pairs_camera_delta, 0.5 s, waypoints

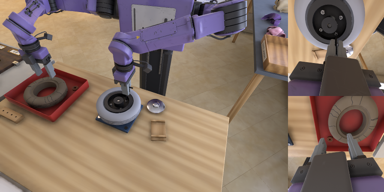R -438 -101 719, -2 68 73, -98 -17 13, 56. L -74 -23 690, -1 68 74, 33 -69 64, 8. Base. Camera 637, 2 -68 -73

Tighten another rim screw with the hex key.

R: position x=+0 y=+0 z=+0 | L: position x=-5 y=+3 z=-2 rotation rx=-1.5 ry=+53.7 rz=+58.5 grip=-8 | base forward=+0 left=+0 turn_left=+0.0
